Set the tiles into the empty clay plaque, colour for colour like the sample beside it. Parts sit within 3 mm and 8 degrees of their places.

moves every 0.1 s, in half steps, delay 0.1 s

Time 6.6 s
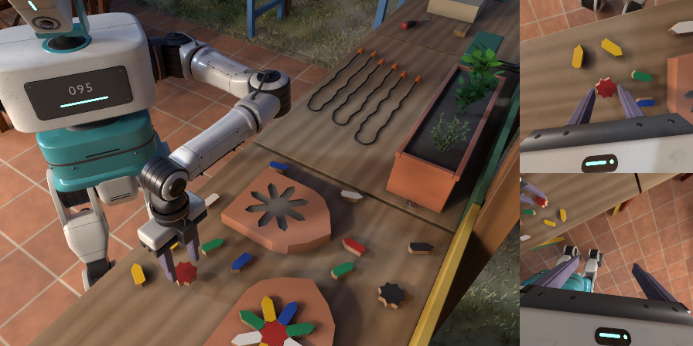C544 R367620374500600500408500461128e299576394 L463686369500600500561500579053e508618429

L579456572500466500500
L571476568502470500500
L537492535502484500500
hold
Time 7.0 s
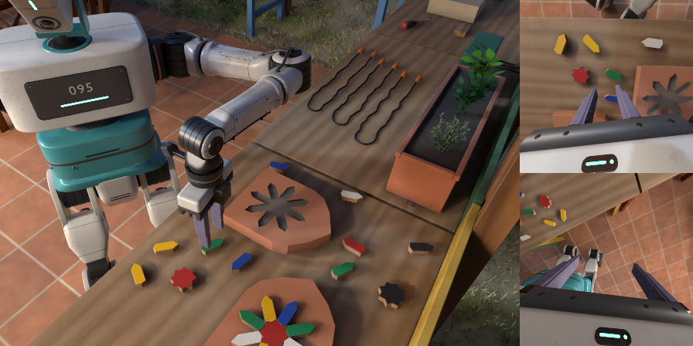C544 R368620374500600500408500461128e299576394 L478678384500600499541501591044e519614445

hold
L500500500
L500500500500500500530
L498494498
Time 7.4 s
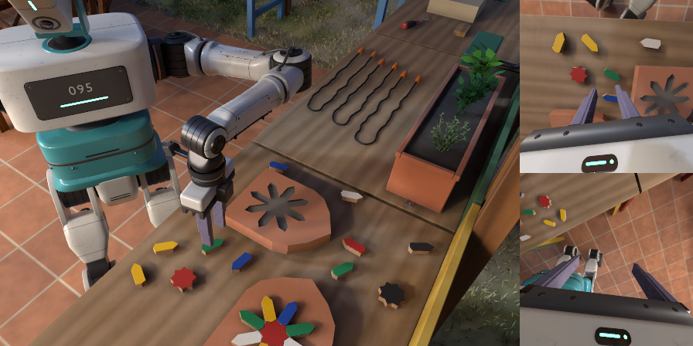C544 R367620374500600500408500462128e299576394 L478678383500600500541500591044e520614446

L494484496500498500500
L477480480500496500500
L457482463502496500500
L442502449502496500500
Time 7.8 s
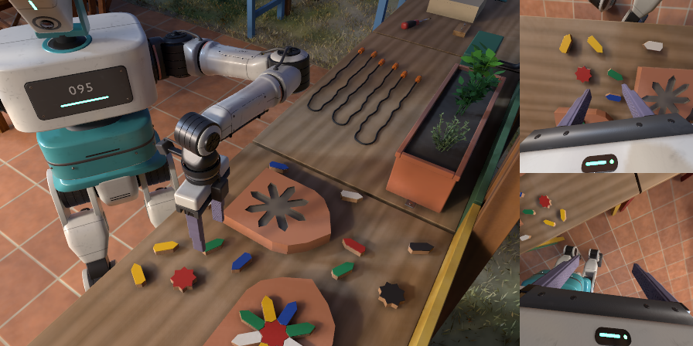C544 R367620374500600500408500461128e299576394 L475674380500600500539500592074e518613444

L434530443500494500500
L445552454498494500500
L466560471498494500500
L485552485
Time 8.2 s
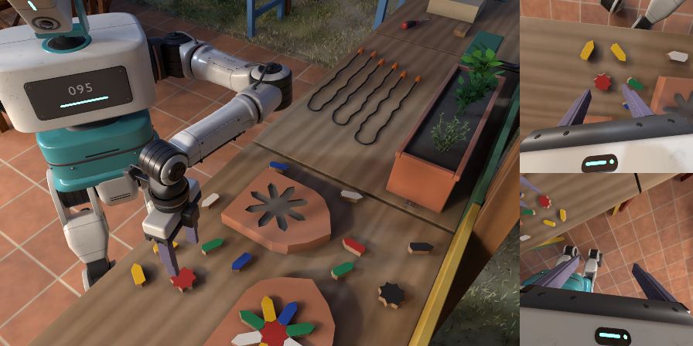C544 R367620374500600500408500461128e299576394 L462682370500600501535499594074e508615430

L494536494
L498518498
L500506500
L502500500500498500500
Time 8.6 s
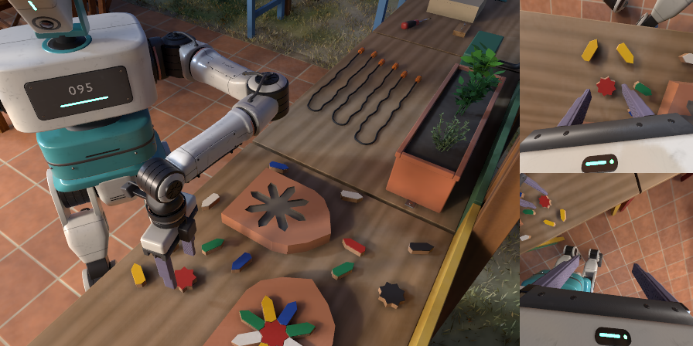C544 R367620374500600500408500461128e299576394 L461689368500600500534500594074e507619428

hold
L500500500
L500510500
L500524500
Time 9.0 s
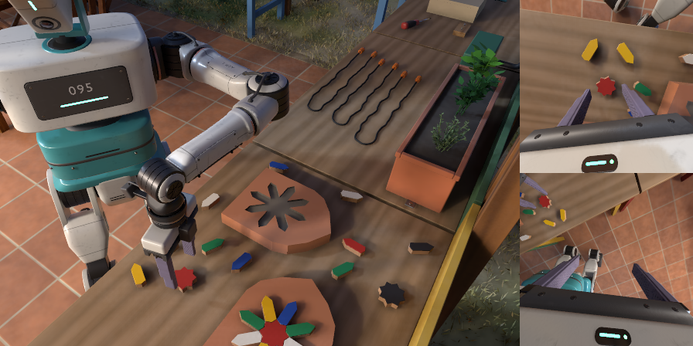C544 R367620374500600500408500461128e299576394 L461689368500600500533500594074e507619428

L500532500
L500534500
L500530500
L500522500500500500470
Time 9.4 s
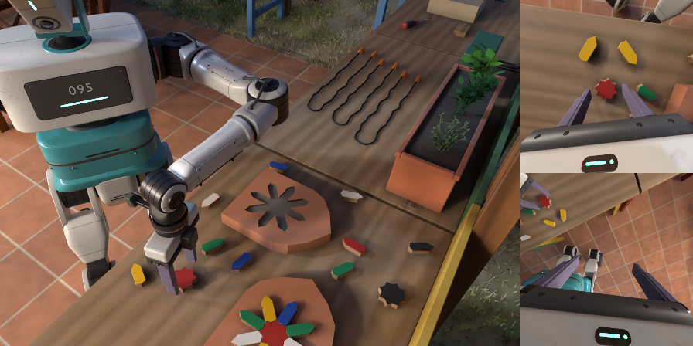C544 R367620374500600500408500461128e299576394 L461696368500600500533500594074e507622428

L500514500
L500508500
hold
hold
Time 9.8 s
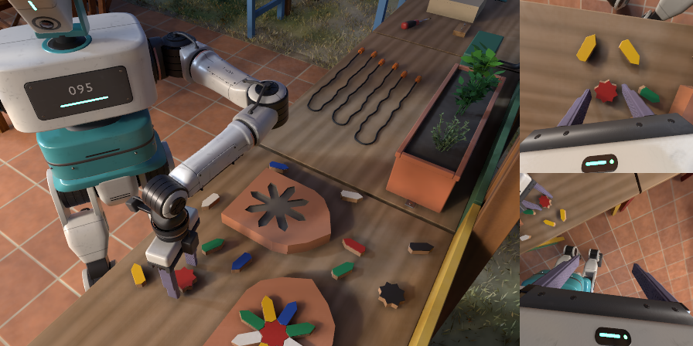C544 R367620374500600500408500461128e299576394 L461699368500600500533500594066e507624427

hold
hold
hold
L500488498
L500474500
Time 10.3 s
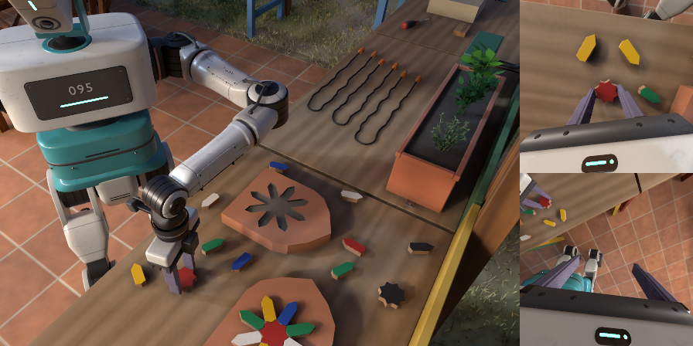C544 R367620374500600500408500461128e299576394 L461698368500600500533500594052e507624427

L500450502498496500500e504466506
L507430509500492500500e509462513
L536428531500488500500e529464536
L564440557500482500500
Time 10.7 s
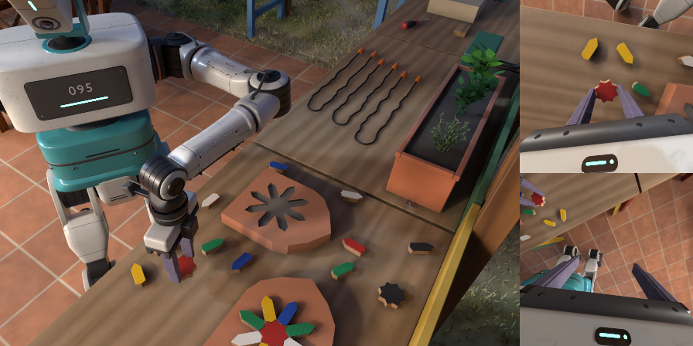C544 R367620374500600500408500461128e299576394 L462688369500600500531500595052e508618429

L581458574502480500500
L586472579502480500500
L588484581502480500500
L588492581502478500500
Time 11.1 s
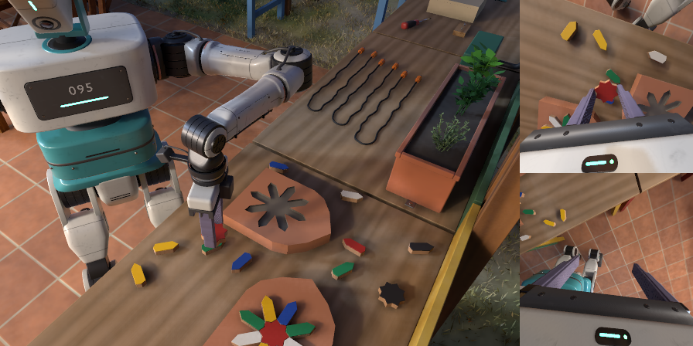C544 R367620374500600500408500461128e299576394 L481678386500600499515501599052e520614447

L588500581502478500500
L590506581502480500500
L588512579502480500500
L581520574502480498500
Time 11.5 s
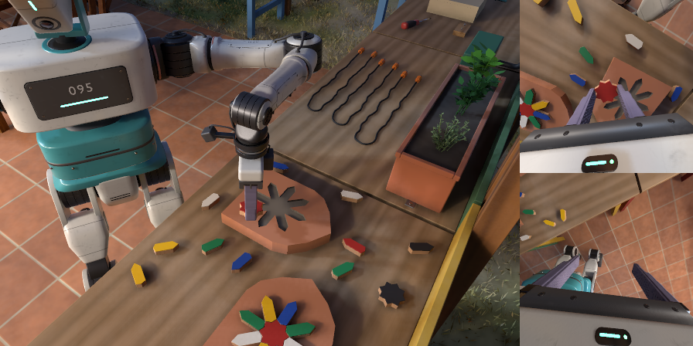C544 R367620374500600500408500461128e299576394 L500678404499600499498501600052e529617471

L566526561502480498500
L549528544500482498500
L528526526500488500500
L513522511500494500500
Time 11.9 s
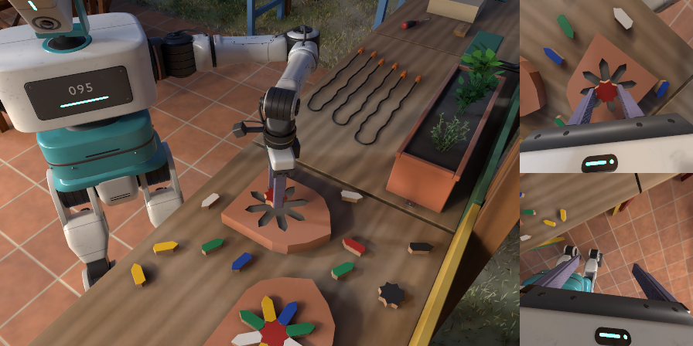C544 R367620374500600500408500461128e299576394 L513683415500600500485500599052e530622489

L504512502
hold
hold
L498500498500498500500
L498502496
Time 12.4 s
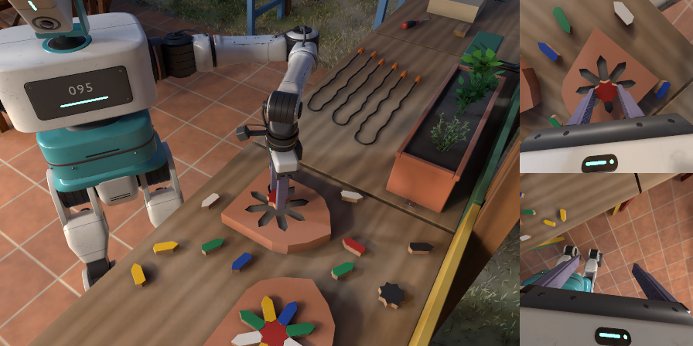C544 R367620374500600500408500461128e299576394 L514686417500600500483500599052e530623491

L498506498
L500510500
L500512500
L500514500
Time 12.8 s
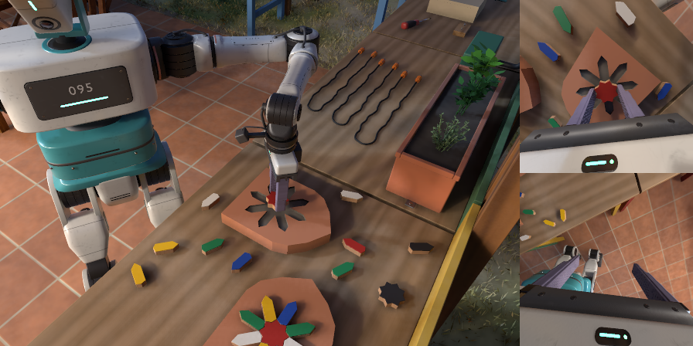C544 R367620374500600500408500461128e299576394 L514687416500600500482500598052e530623490

L500514500
L500512500
L500510500
L500506500500500500510e498494498
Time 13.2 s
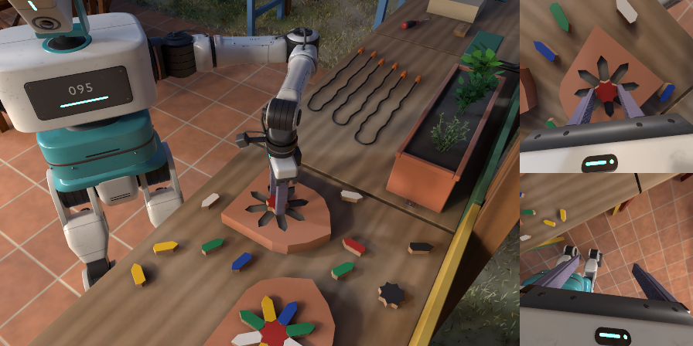C544 R367620374500600500408500461128e299576394 L514690416500600500482500598052e530623490

L500502500500500500508
hold
L500502500
hold
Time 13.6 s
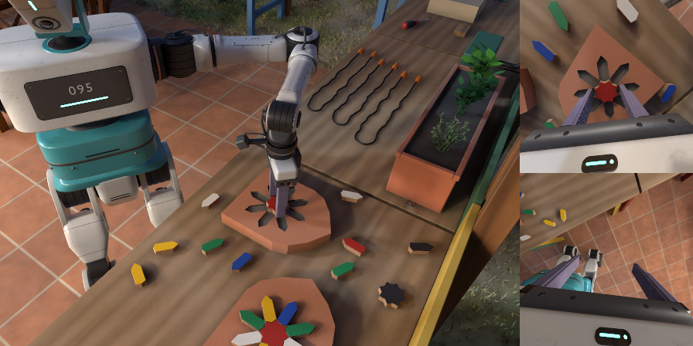C544 R367620374500600500408500461128e299576394 L514691416500600500482500598063e530623490

hold
hold
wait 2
L500488500
L496474498500500500479
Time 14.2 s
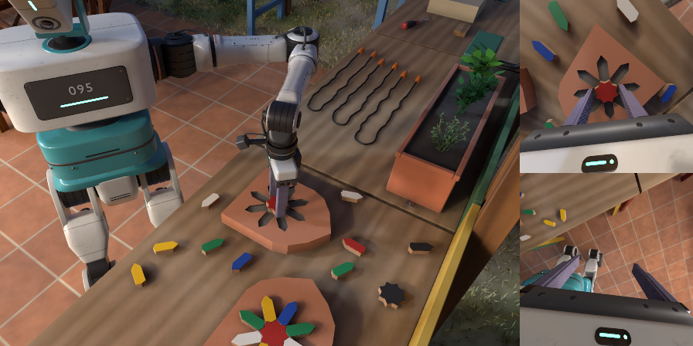C544 R367620374500600500408500461128e299576394 L514691416500600500482500598060e530623490

L479464486500498500500
L458458473502494500500
L441466459502488500500
L429480453500484500500
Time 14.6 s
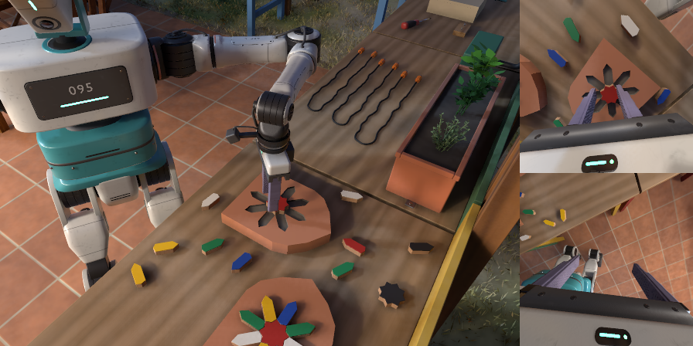C544 R367620374500600500408500461128e299576394 L509684413500600500480500598048e530621486

L426492450500482500500
L426500450500480500500e488480423
L426506450498480500500
L428512450498482502500
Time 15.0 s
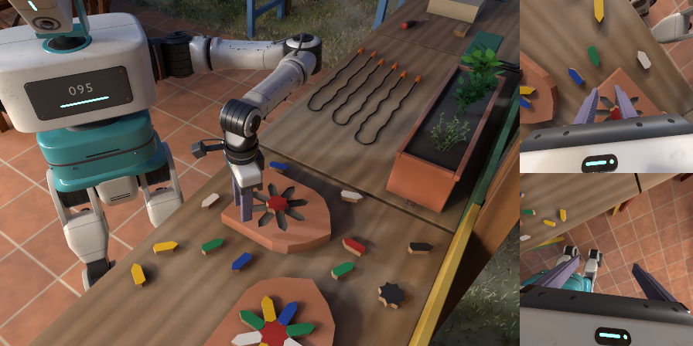C544 R367620374500600500408500461128e299576394 L491682401501600500465500593039e528617468

L435522457500482502500
L448528466500484502500
L469526480498490500500
L487522491498494500500
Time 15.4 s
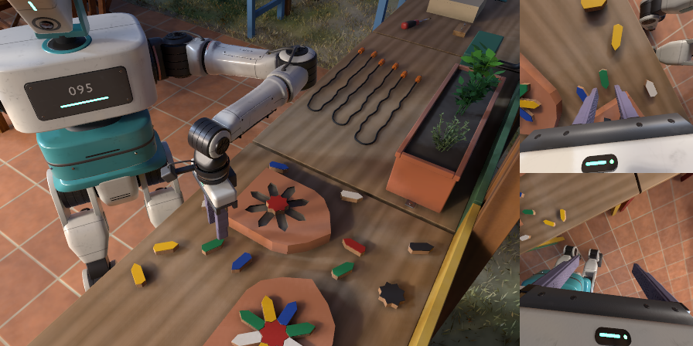C544 R367620374500600500408500461128e299576394 L478686393500600501453499588039e524617453

L496512498
hold
hold
hold
L498514496
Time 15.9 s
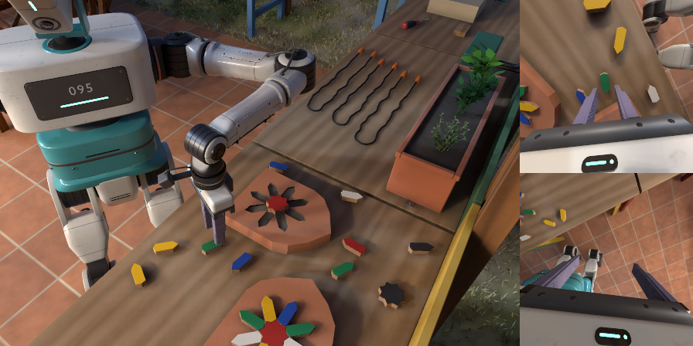C544 R367620374500600500408500461128e299576394 L478689392500600500451500587039e523618451

L498530494
L498536498
L500534500
L500528500
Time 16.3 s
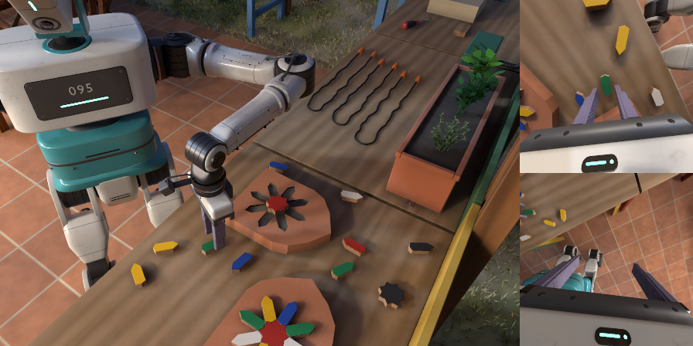C544 R367620374500600500408500461128e299576394 L477694391500600500451500587039e523620450

L500518500500500500474
L500510500
L500506500
hold
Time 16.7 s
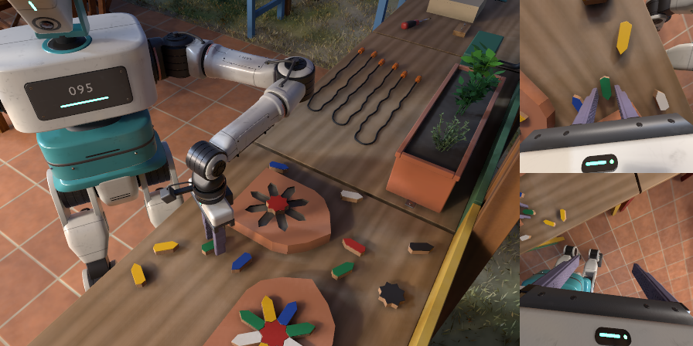C544 R367620374500600500408500461128e299576394 L477698391500600500451500587039e523623450

hold
hold
hold
L500488500500500500490
L500472500500498500500
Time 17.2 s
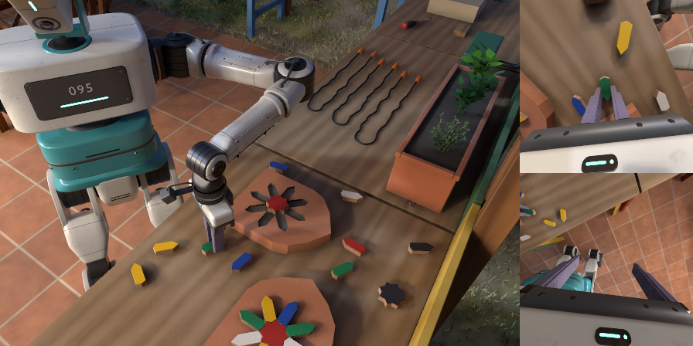C544 R367620374500600500408500461128e299576394 L477699391500600500451500587021e523623450

L502448502500496500500
L510432507500492500500
L536430529500486500500e516468547
L566440555500482500500e526478580
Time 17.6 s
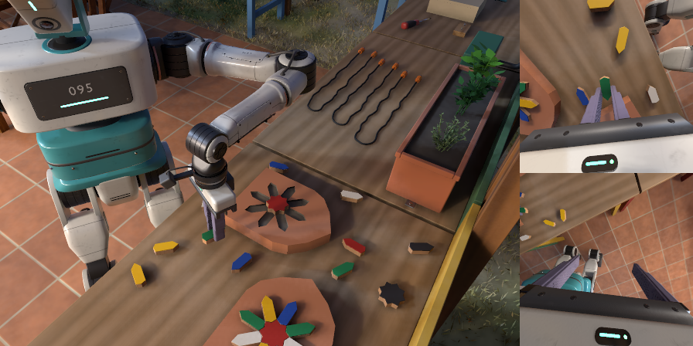C544 R367620374500600500408500461128e299576394 L479686392500600500447500585021e523619452

L585458571502480500500e528494600
L590476577502478500500e522508606
L592490577502478500500e515514613
L594500577502480500500
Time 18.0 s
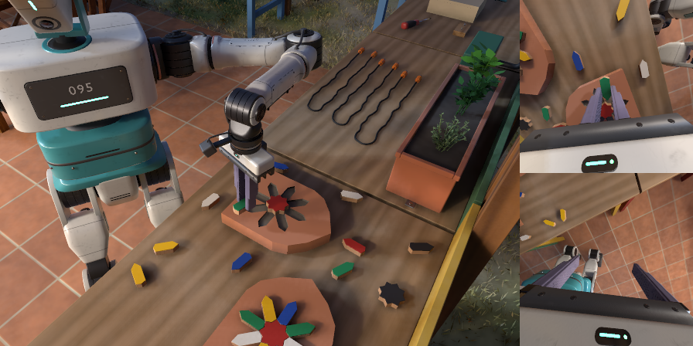C544 R367620374500600500408500461128e299576394 L498678408500600499434500576021e529617473

L591508575502480498500
L585516571502478498500
L570522557500480498500
L553526542500482498500
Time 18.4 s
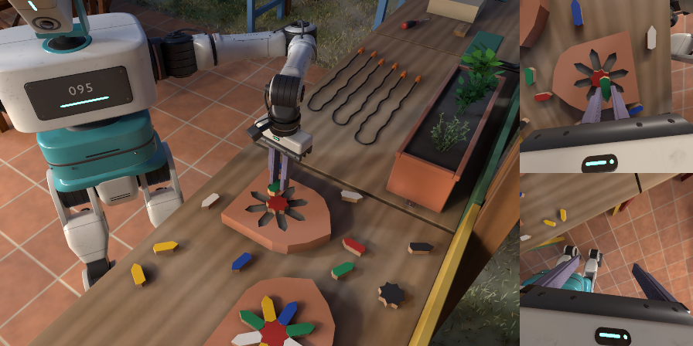C544 R367620374500600500408500461128e299576394 L517680424499600500423500564021e529622496

L530526524502488498500
L513522511500492500500
L504512502500496500500
L500504500
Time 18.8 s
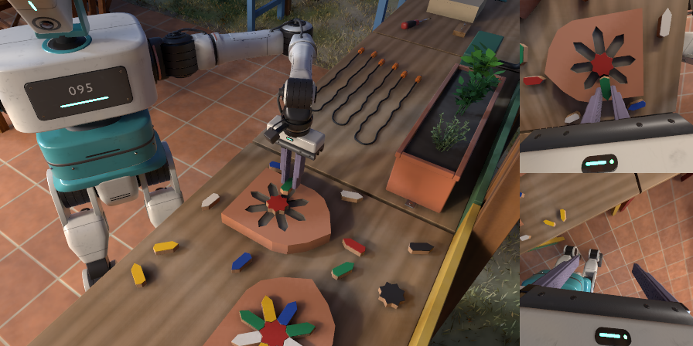C544 R367620374500600500408500461128e299576394 L523686429500600500418500557021e527624504

hold
hold
L498502498
L498504496
L498506496
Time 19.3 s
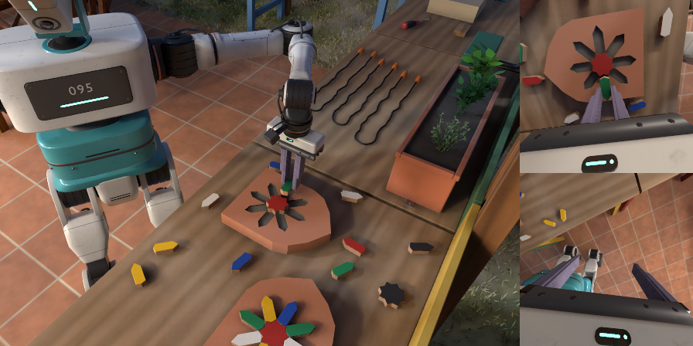C544 R367620374500600500408500461128e299576394 L523686429500600500418500557021e527624504

L500508498
L500512500
L500514500
L500514500
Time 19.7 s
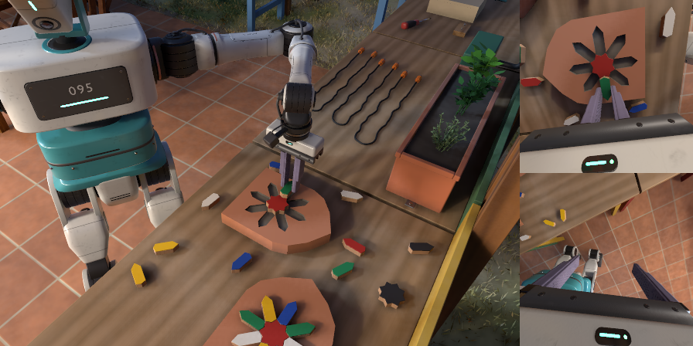C544 R367620374500600500408500461128e299576394 L523687428500600500418500557021e527624503

L500512500
L500510500
L500506500500500500510
L500504500500500500507
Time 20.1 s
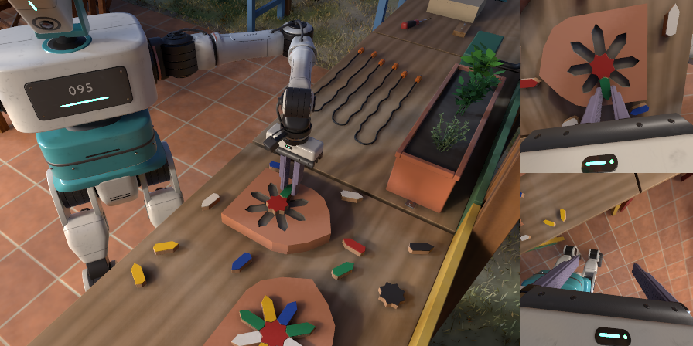C544 R367620374500600500408500461128e299576394 L523691428500600500418500557021e527625503

hold
hold
hold
hold
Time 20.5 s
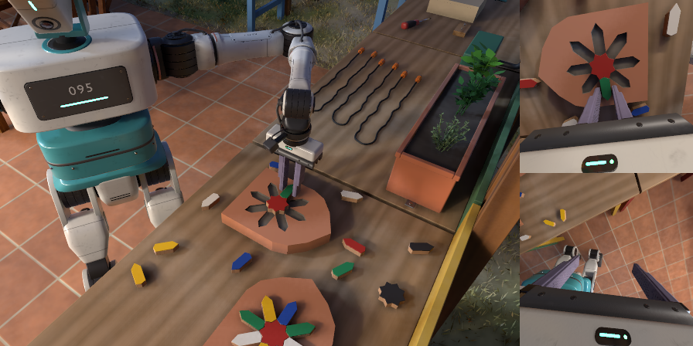C544 R367620374500600500408500461128e299576394 L523691428500600500418500557027e527625503

hold
hold
L500488500
L496476500500500500512
L476464498
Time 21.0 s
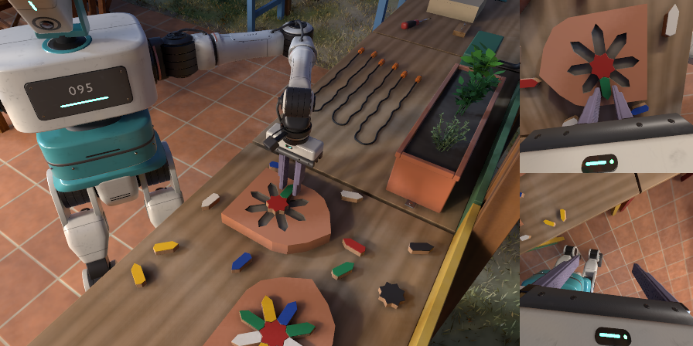C544 R367620374500600500408500461128e299576394 L523689428500600500418500557028e527624503

L448456496500502500500
L416464494500504500500
L392476490500504500500
L382488489500506500500e508478446
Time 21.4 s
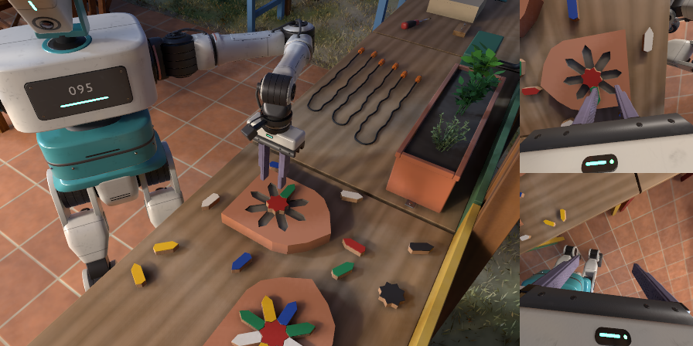C544 R367620374500600500408500461128e299576394 L508681427500600500419501559040e528623501

L380500491500506502500
L382508491500506502500
L388518492502506502500
L408526493502504502500
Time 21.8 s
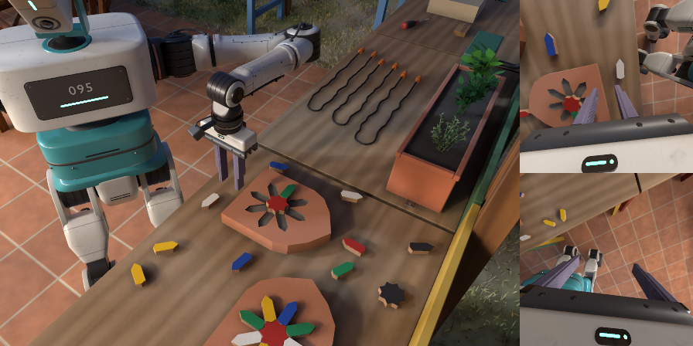C544 R367620374500600500408500461128e299576394 L483682425501600500422501562040e530619486

L432530495500504502500
L460528497
L482522499500502502500
L494512500
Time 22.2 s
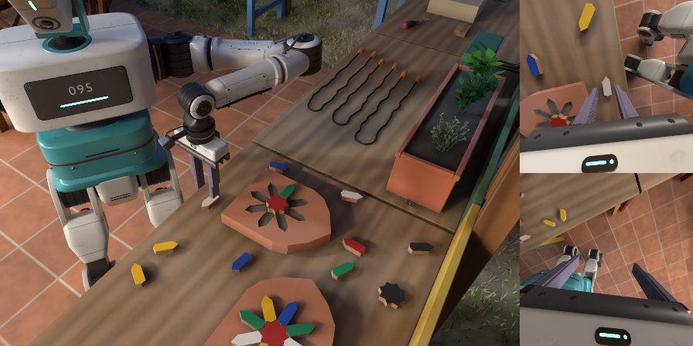C544 R367620374500600500408500461128e299576394 L470688424501600500423501564040e529618471

hold
hold
L502514496
L502530494
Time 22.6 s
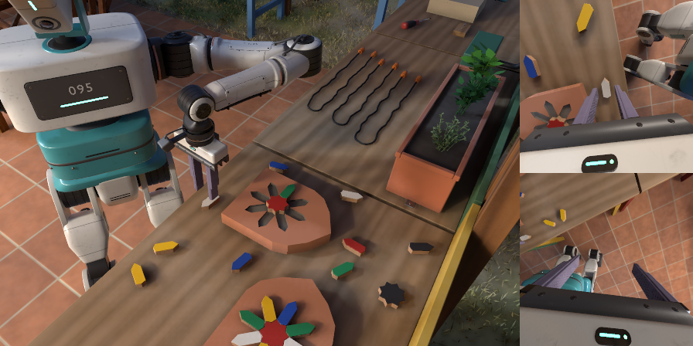C544 R367620374500600500408500461128e299576394 L470689424500600500424500564040e529619470

L500536496
L500534498e500510496
L500526500e500506498
L500518500498500500474e500504502
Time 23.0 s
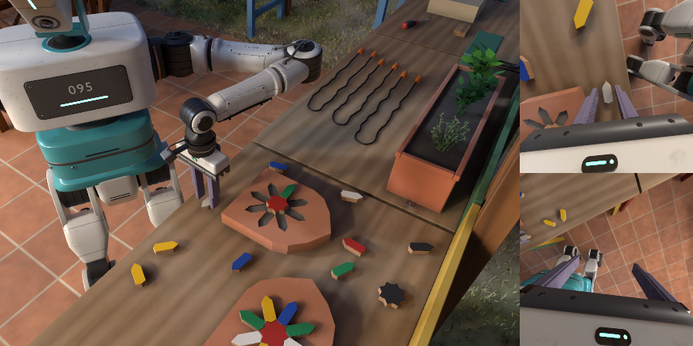C544 R367620374500600500408500461128e298576394 L470696423500600500424500564040e529622469

L500510500
L500504500
hold
hold
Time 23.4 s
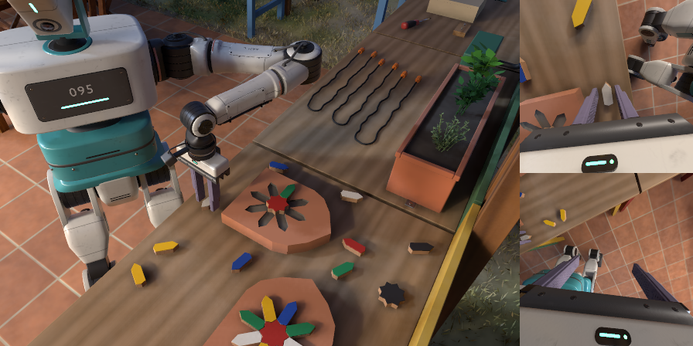C544 R367620374500600500408500461128e299576394 L470698423500600500424501564040e529622469

hold
hold
hold
hold
hold
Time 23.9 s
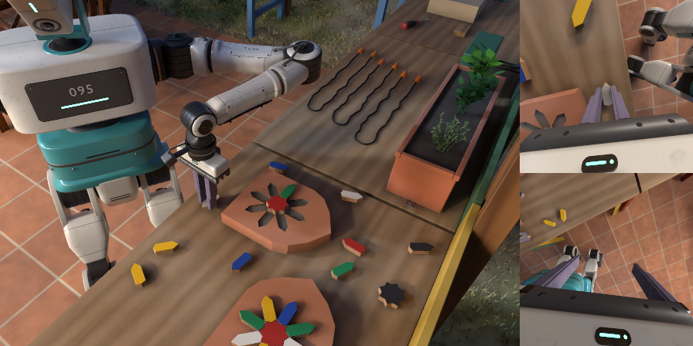C544 R367620374500600500408500461128e299576394 L470699423500600500424501564021e529622469

L500488500
L500474500502500500490
L502450498
L508432497500498500500
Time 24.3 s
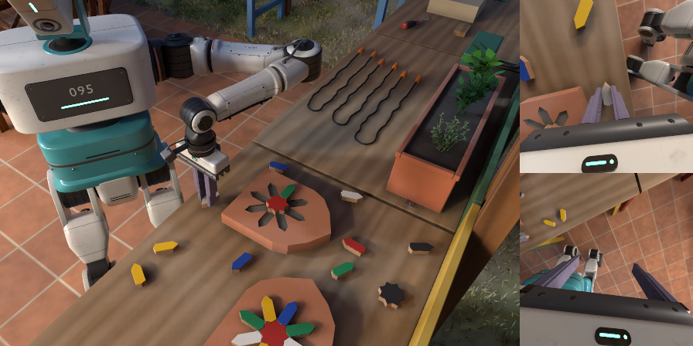C544 R367620374500600500408500461128e299576394 L470694423500600500424500564021e529621470

L533432482
L563444467500496500500
L581464458502494500500e506492531
L590482455500494500500e502496522
